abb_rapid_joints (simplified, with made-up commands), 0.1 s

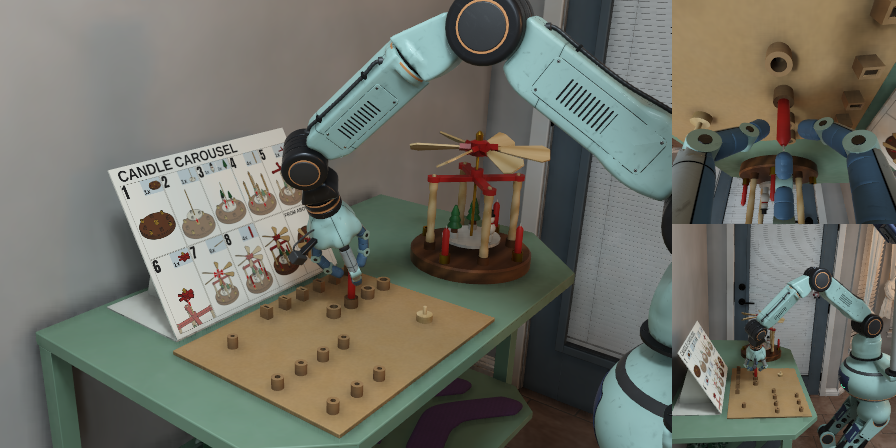R joints -14 41 86 -32 59 70, 524 25 900, -4 -45 -89, 82 -52 23, 32, tips 0 -24 146, 20 12 146, -21 12 146. Torso joints 277. Base. Camera -200 1002 1436, 58 -74 -35, -79 -62 2
MoveAbsJ [-14.1,41.2,86.5,-32.4,59.0,70.0], v10, fine, tool0;
g_MoveTo 31.8;
Set_thumb [0.0,-24.2,146.4];
Set_index [20.4,11.9,146.4];
Set_middle [-20.6,12.0,146.1];
Set_torso [277.4];
Set_base [0.0,0.0,0.0];

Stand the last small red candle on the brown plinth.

MoveAbsJ [-13.4,42.0,87.2,-32.6,57.2,70.1], v150, fine, tool0;
g_MoveTo 32.1;
Set_thumb [0.0,-24.0,146.3];
Set_index [20.2,12.1,146.2];
Set_middle [-20.5,12.0,146.2];
